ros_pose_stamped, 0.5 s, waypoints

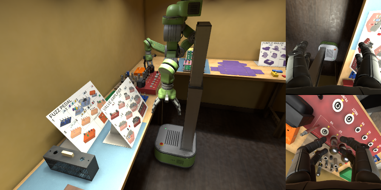R 353 -152 162, 2 1 -100, -69 73 -1, 33, tips 18 -25 147, 18 25 147, -18 24 147, -18 -24 146. L 44 574 203, 0 0 -100, 99 12 0, 126, tips 18 74 147, 18 -74 147, -18 -74 147, -18 74 147. Base. Camera -54 1258 722, 28 -81 -51, -95 -30 -4
right_pose: {position: {x: 0.3527, y: -0.1519, z: 0.1619}, orientation: {x: -0.369, y: 0.929, z: 0.000, w: 0.008}}
right_gripper: {position: 0.0334}
right_thumb: {thumb_x: 0.0184, thumb_y: -0.0248, thumb_z: 0.1469}
right_index: {index_x: 0.0184, index_y: 0.0245, index_z: 0.1468}
right_middle: {middle_x: -0.0184, middle_y: 0.0244, middle_z: 0.1466}
right_ring: {ring_x: -0.0184, ring_y: -0.0244, ring_z: 0.1465}
left_pose: {position: {x: 0.0444, y: 0.5741, z: 0.2033}, orientation: {x: 0.665, y: 0.747, z: 0.001, w: 0.000}}
left_gripper: {position: 0.1261}
left_thumb: {thumb_x: 0.0184, thumb_y: 0.0740, thumb_z: 0.1466}
left_index: {index_x: 0.0184, index_y: -0.0741, index_z: 0.1465}
left_middle: {middle_x: -0.0184, middle_y: -0.0741, middle_z: 0.1465}
left_ring: {ring_x: -0.0184, ring_y: 0.0741, ring_z: 0.1465}
base: {forward: 0.0000, left: 0.0000, turn_left: 0.000}

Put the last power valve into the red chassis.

right_pose: {position: {x: 0.3909, y: -0.1400, z: 0.1919}, orientation: {x: -0.327, y: 0.945, z: -0.003, w: 0.019}}
right_gripper: {position: 0.0325}
right_thumb: {thumb_x: 0.0184, thumb_y: -0.0245, thumb_z: 0.1469}
right_index: {index_x: 0.0184, index_y: 0.0240, index_z: 0.1469}
right_middle: {middle_x: -0.0184, middle_y: 0.0236, middle_z: 0.1467}
right_ring: {ring_x: -0.0184, ring_y: -0.0237, ring_z: 0.1461}
left_pose: {position: {x: 0.0445, y: 0.5743, z: 0.2032}, orientation: {x: 0.665, y: 0.747, z: 0.001, w: 0.000}}
base: {forward: -0.0001, left: 0.0001, turn_left: 0.000}
